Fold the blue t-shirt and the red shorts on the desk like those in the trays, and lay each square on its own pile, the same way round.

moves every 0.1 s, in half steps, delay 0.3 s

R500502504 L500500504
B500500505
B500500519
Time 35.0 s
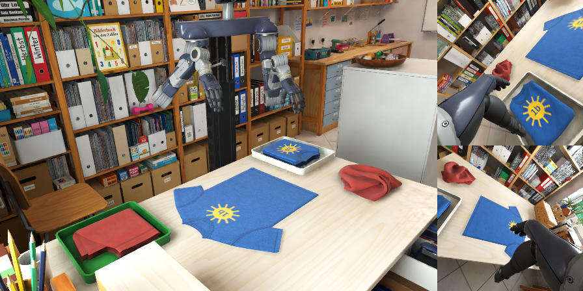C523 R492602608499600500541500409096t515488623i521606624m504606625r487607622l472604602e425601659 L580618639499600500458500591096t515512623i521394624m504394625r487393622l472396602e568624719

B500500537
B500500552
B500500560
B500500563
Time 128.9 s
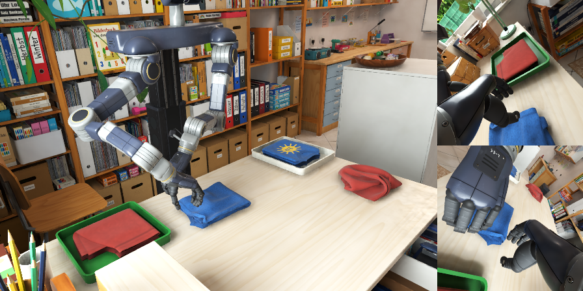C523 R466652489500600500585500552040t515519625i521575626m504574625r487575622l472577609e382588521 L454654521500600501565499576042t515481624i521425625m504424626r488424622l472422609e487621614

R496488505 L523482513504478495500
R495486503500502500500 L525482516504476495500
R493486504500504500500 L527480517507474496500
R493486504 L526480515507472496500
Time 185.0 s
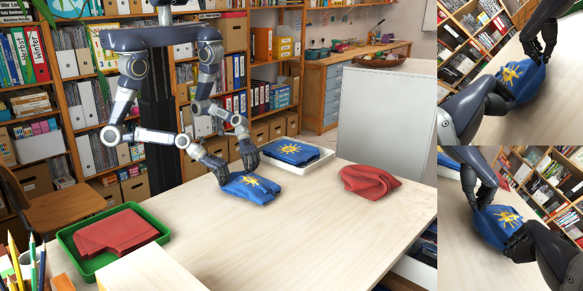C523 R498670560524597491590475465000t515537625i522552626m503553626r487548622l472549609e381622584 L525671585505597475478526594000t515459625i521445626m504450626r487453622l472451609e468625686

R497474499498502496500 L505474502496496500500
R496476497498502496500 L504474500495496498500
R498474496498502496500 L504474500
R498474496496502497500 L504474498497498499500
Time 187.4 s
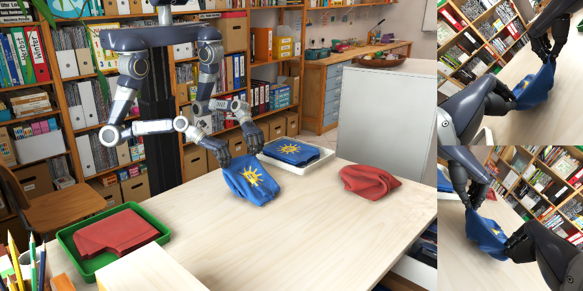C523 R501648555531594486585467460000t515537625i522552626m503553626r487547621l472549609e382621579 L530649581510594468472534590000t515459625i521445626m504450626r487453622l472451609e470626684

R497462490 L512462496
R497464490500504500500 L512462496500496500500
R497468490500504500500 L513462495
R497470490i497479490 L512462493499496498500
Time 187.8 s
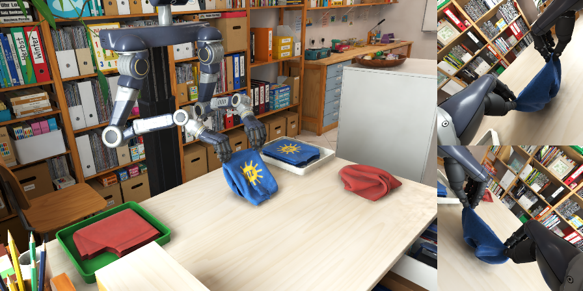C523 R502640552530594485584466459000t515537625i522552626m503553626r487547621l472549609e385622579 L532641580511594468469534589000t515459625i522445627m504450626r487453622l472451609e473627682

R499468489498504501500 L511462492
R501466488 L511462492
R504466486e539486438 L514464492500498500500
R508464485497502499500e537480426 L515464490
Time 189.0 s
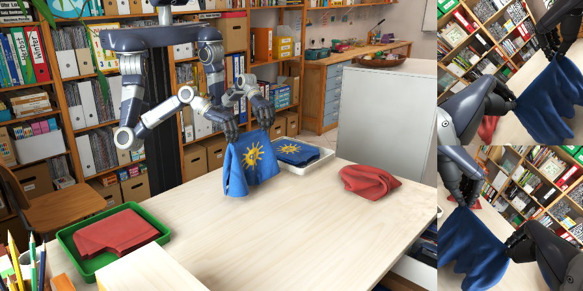C523 R510616543530594484582466454000t515538625i521553627m503553626r487547621l472549609e403619563 L541616571512594468465534587000t515459625i522444627m504450626r487453622l472451609e494628665

R507478487 L512478493e545482469
R502486492 L510486497
R498494496 L506494503
hold
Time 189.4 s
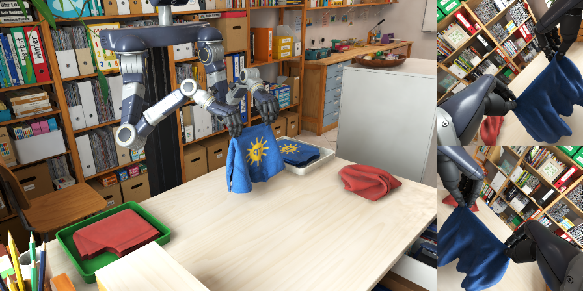C523 R512610540530594484582466454000t515538625i521553627m503553626r487547621l472549609e407614555 L543610567513594468465534587000t515459625i522444627m504450626r487453622l472451609e501625659

hold
hold
hold
hold
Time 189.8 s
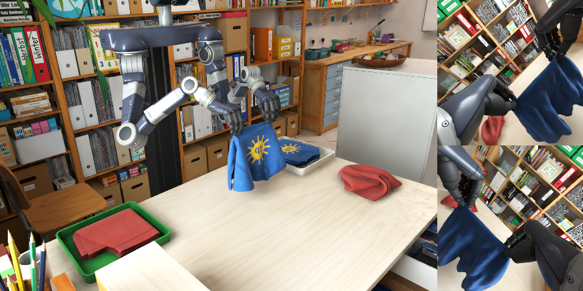C523 R513608539530594484582466454000t515538625i521553627m503553626r487547621l472549609e409612553 L545608566513594468465535587000t515459625i522444627m504450626r487453622l472451609e504625657

hold
hold
hold
hold
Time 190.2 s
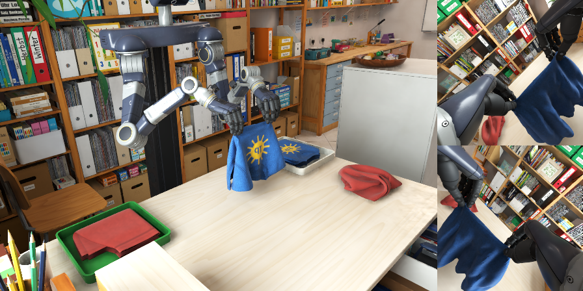C523 R513608539530594484582466454000t515538625i521553627m503553626r487547621l472549609e409612553 L545608566513594468465535587000t515459625i522444627m504450626r487453622l472451609e504625657

hold
hold
hold
hold
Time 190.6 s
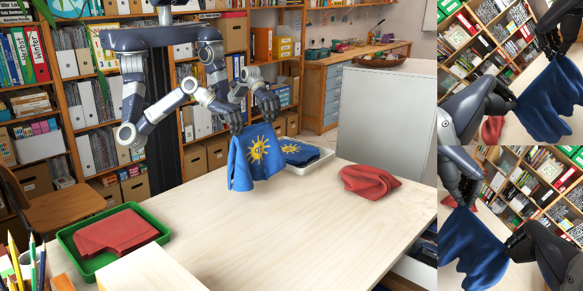C523 R513608539530594484582466454000t515538625i521553627m503553626r487547621l472549609e409612553 L545608566513594468465535587000t515459625i522444627m504450626r487453622l472451609e504625657

R496502497 L502502504
R499502494 L505502497
R504502486497500499500 L510502493
R509502479 L513502486499500498500
R511502474496498497500 L516502480497502499500
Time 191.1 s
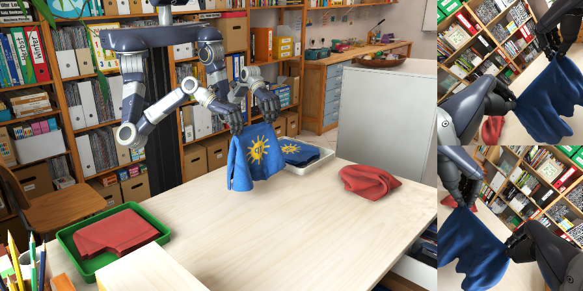C523 R514608538530594484582466454000t515538625i521553627m503553626r487547621l472549609e409612553 L545608566513594468465535587000t515459625i522444627m504450626r487453622l472451609e504625657

R515502469498498496500e511476474 L520502473496502497500
R520502465498498496500 L524500469496502497500
R522500461495498496500 L526500463494502497500
R524502460494498494500 L529502462494502497500
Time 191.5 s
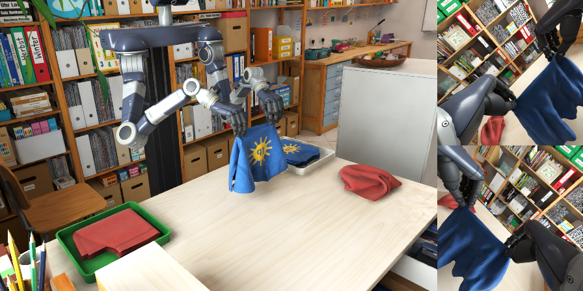C523 R517608534532593483582464455000t515538625i521553627m503553626r487547621l472549609e409611552 L548608561513593466466536587000t515459625i522444627m504450626r487453622l472451609e506623655

R526502459494498492500 L530502463494502497500
R528502460495500491500 L531502465491500496500
R529512462494500489500 L534512466488500495500
R528524463494500489500 L533522469488500495500
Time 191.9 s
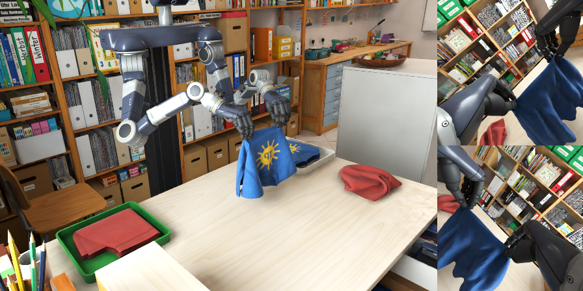C523 R523608525535592481581460457000t515538625i521553627m503553626r487547621l472549609e410608549 L553608553514592463468540586000t515459625i522444627m504450626r487453622l472451609e510621652

R521536471494500489500m502488494 L526534477489500497500
R511542483494500492500 L517542486491498496500
R496542502e506502503 L500542504
R481538519 L485538522
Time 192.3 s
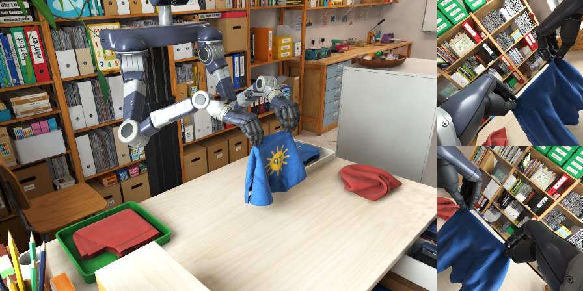C523 R529610518541589479579454459000t515538625i521553627m503553626r487547621l472549609e412608549 L560610545516589457469546583000t515458625i522444627m504450626r487453622l472451609e512620650

R467534531 L471534536
R459534542500500500500 L465532544
R455536547 L461534550
R454538550 L459536551
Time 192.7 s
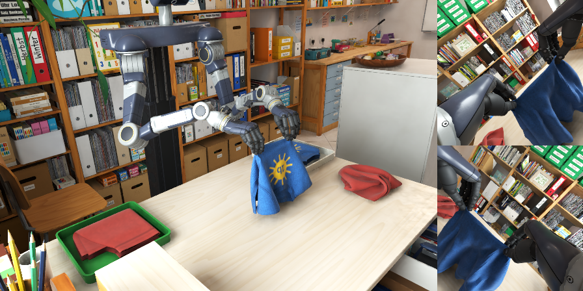C523 R530618517544587477577450460000t515538625i521553627m505553626r487547621l472549609e410612554 L560618544517587453470550581000t515458625i522444627m504450626r487453622l472451609e508622653

R457540546 L462536548
R458542541e484516534 L465538544
R460544540e484512534 L469540539
R457548539499500503500 L470542537
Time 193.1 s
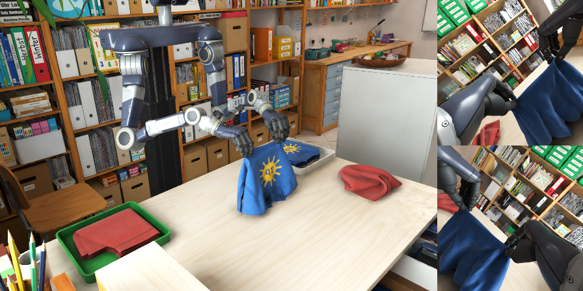C523 R521625527545586477576450460000t515538625i521553627m505553626r487547621l472549609e404620567 L551626555518586453470550581000t515458625i522444627m504450626r487453622l472451609e497627662

R455552538500500504500 L470542537
R454550536e481504528 L472542537
R459544533502498504500e468494487 L477538533
R462538527501498502500e470494482 L479532525
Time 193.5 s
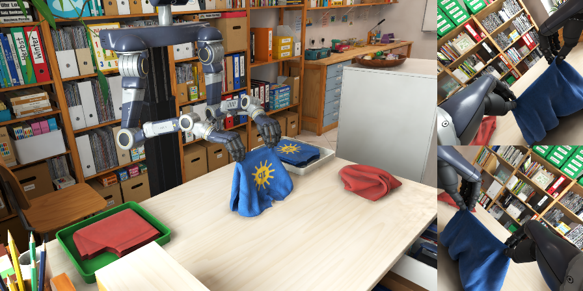C523 R515632534545586477576450460000t515538625i521553627m505553626r487547621l472549609e399626583 L545633561518586453470550581000t515458625i522444627m504450626r487453622l472451609e487628671

R466532525498498501500e483496502 L482530521
R466534530497500499500e481496503 L480534527
R463540536e470492487 L475540534
R461544537e471490479 L472544537
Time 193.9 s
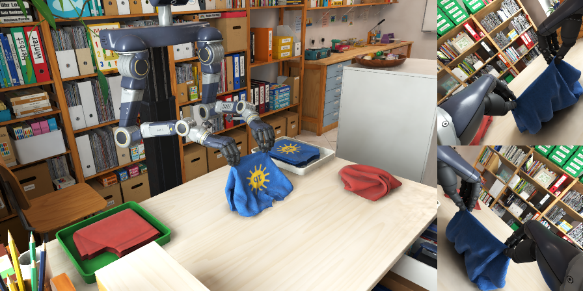C523 R510640540544587478577450460000t515538625i521553627m505553626r487547621l472549609e394627592 L540641567518587453470550581000t515458625i522444627m504450626r487453622l472451609e479628677

R463544536e477490483 L472544537
R464546535e483490486 L471546536
R465548537e487492489 L473546535
R465548537e491494487 L474546537
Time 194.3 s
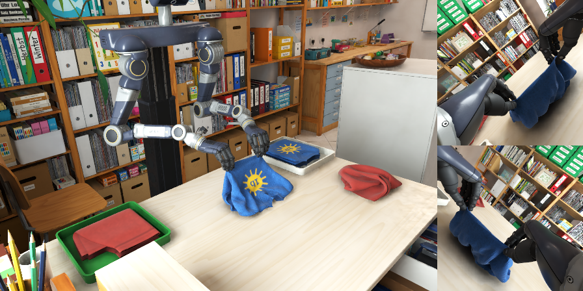C523 R504648546545587478577450460000t515538625i521553627m505553626r487547621l472549609e383624590 L535648574518587453470550581000t515458625i522444627m504450626r487453622l472451609e471626683

R466548534499500503500e490492478 L472546537
R465548532e494492472 L474546537
R468544521500496500500e498492471 L475546534
R464546517489498508500e501482429 L476544531
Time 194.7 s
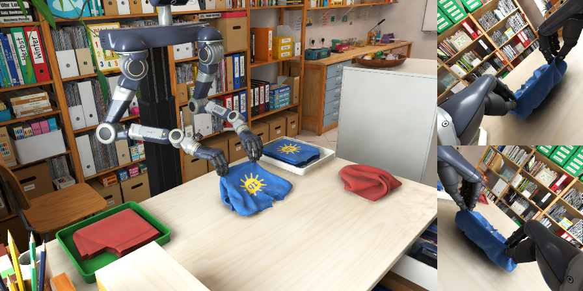C523 R498657553545587477577450460000t515538625i521553627m505553626r487547621l472549609e375621589 L529657580518587453470550581000t515458625i522444627m504450626r487453622l472451609e464624689

R471542531499504503500e512476403 L478540530
R479534529e520482419 L483536527500500500500e512504496
R481530519e523490442 L486532525
R483524516500500500500e525492453 L489528522
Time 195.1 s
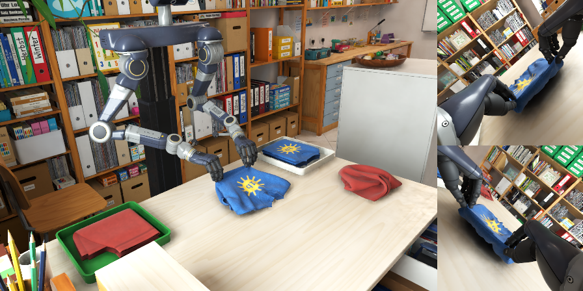C523 R493665557543587476579451462000t515538625i521554627m505553626r487547621l472549609e371617583 L524665585517587453470550581000t515458625i522444627m504450626r487453622l472451609e462621696

R485520515e527494461 L490522519
R489514513e523498474 L495516516
Re517504489
hold
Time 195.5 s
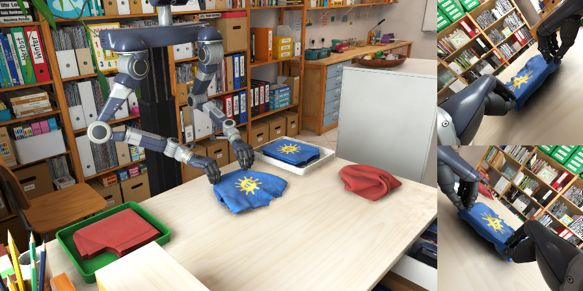C523 R490670561544587477576450459000t515538625i521553627m505553626r487547621l472549609e373612569 L520671589517587453470550581000t515458625i522444627m504450626r487453622l472451609e462619700

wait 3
Rt504534483i498479490m500489494r500501500l500501500 Lt504467484i498521491m501508495r500499500l500499500
Rt502520491i499490496m500498497r499509501l499506501 L500508509502500499500t502482492i499510496m500499498r500492501l498493501
Rt500497498i500508500m500511500r499516502l498519501 Lt500507499i500493499m500489500r499484501l498481501
R490506507t500483500i500516500m500514500r500525502l500523500 L500506509503498501500t499521500i501486499m500478501r499479501l500480501
